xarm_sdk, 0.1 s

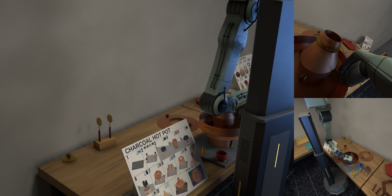R 229 -252 168, 7 -2 -100, 87 -49 7, 0, tips 19 48 148, 31 64 150, 9 64 149, -14 52 67. Base. Camera -879 1102 872, 79 -52 -34, -54 -84 2
arm.set_servo_cartesian([229.4, -252.1, 168.4, 175.8, -1.0, 60.7])
arm.set_gripper_position(0)
arm.move_thumb(19.4, 47.9, 148.3)
arm.move_index(30.8, 64.0, 150.0)
arm.move_middle(8.6, 63.9, 149.4)
arm.move_ring(-13.5, 52.0, 67.1)
base.move(0.0, 0.0, 0.0)

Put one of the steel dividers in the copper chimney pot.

arm.set_servo_cartesian([229.2, -251.1, 163.1, 175.8, -1.1, 60.7])
arm.move_thumb(21.4, 72.0, 138.3)
arm.move_index(27.4, 51.5, 144.3)
arm.move_middle(7.0, 51.0, 142.5)
arm.move_ring(-13.5, 52.1, 67.1)
base.move(-0.1, 0.0, 0.0)
